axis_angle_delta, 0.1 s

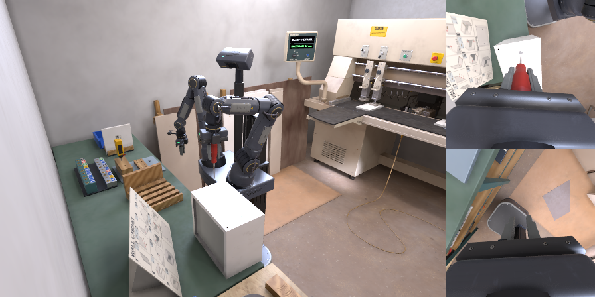R 154 -419 83, 0 0 -100, -70 -71 0, 24. L 339 317 420, 0 0 -100, -96 29 0, 27. Base. Camera 874 1193 946, -50 -75 -43, -83 56 -1

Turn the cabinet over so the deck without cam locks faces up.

right position: 0.0 0.0 0.0; rotation: -0.62 -0.79 0.02 0.1
left position: 0.0 -0.1 0.0; gripper: 0.0
base: -0.1 0.1 0.0
